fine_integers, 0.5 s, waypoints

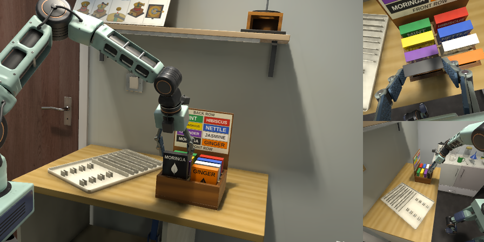R 394 -447 170, 44 -13 -89, -25 -97 1, 86. Base. Camera -654 -468 503, 98 1 -21, 3 -100 8
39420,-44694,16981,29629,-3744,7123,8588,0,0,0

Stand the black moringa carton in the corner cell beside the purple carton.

39385,-44710,13816,29614,-3744,7117,8332,-19,4,0
